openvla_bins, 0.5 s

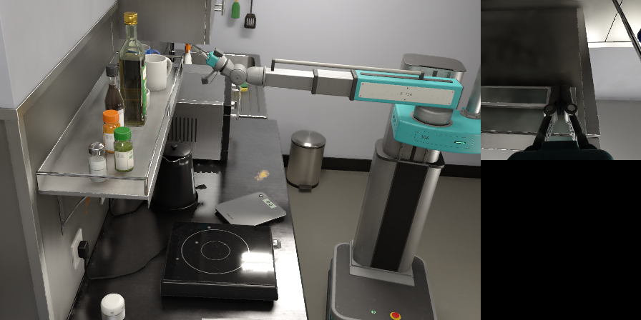R -174 -425 1913, -85 -49 -22, -6 49 -87, 0. Camera 1078, 7 -87 -49

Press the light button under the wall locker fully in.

128 126 127 127 126 132 0
